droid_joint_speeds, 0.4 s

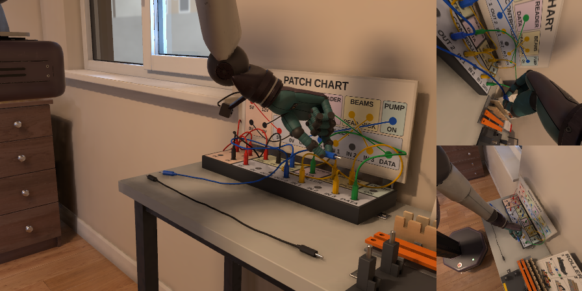R joints 30 57 10 108 28 -47 -70, 539 -276 137, 2 -68 -73, 99 -6 9, 0, tips 15 37 123, 16 59 124, 7 44 65, -10 42 58, -22 41 52. Torso joints 777. Base. Camera -98 -701 332, 64 73 -25, 75 -66 1

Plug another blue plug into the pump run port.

[-0.08, 0.66, -0.03, -0.32, -0.34, -0.66, 0.30, 1.00, 0.001, 0.005, 0.000, 0.001, -0.006, -0.001, 0.000, 0.001, -0.003, 0.001, 0.001, -0.003, -0.001, 0.000, -0.003, 0.001, 0.000, 0.000, 0.000]
